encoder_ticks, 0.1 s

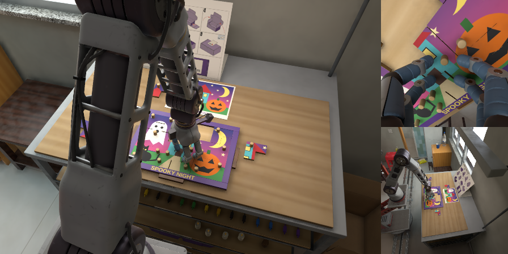R joints 6 28 133 2 18 128, 644 -41 920, 2 1 -100, -72 -69 -2, 34, tips 18 -24 146, 18 27 146, -18 23 146, -18 -23 147. Torso joints 480. Base. Camera 156 -192 1677, 60 17 -78, 26 -97 -1
2119,2372,3558,2069,2254,3505,34,18,-24,146,18,27,146,-18,23,146,-18,-23,147,480,0,0,2048

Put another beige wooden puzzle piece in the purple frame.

2119,2360,3557,2069,2265,3505,34,18,-24,146,18,26,147,-18,23,146,-18,-24,147,480,0,0,2048
